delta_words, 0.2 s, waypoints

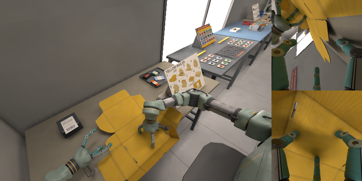R 45 686 398, -1 100 -1, -78 -1 -63, 109, tips 0 -62 147, 54 33 147, -54 32 146. L -230 624 335, 56 21 80, -29 96 -4, 121, tips 0 68 147, 59 -34 146, -59 -34 147. Base. Camera 703, -4 64 77, 100 6 0

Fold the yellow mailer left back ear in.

R down 12 tipaway 0 close 28t500511500i487490500m512492500 L away 2 tipaway 0 open 1i499500501m500500500 B500500500
